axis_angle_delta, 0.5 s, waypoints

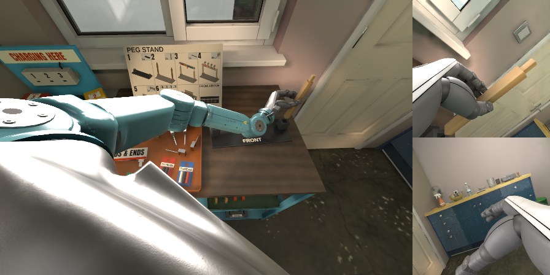R 233 -493 100, 93 16 -34, 25 -93 25, 96, tips 15 -12 123, 21 106 124, 4 106 125. L 689 62 181, 70 -72 0, -72 -70 -2, 13, tips 15 -32 124, 21 -60 125, 5 -61 125. Base. Head 38 55. Camera 108 44 603, 45 35 -82, 62 -79 0

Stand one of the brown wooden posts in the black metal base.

right position: 0.0 0.0 0.0
left position: 0.0 0.0 -2.1; rotation: -0.60 0.78 0.17 3.0; gripper: 0.0; thumb: 0.2 -1.8 -0.6; index: 0.0 0.9 -0.3; middle: 0.0 0.6 -0.3
head: -0.1 0.0
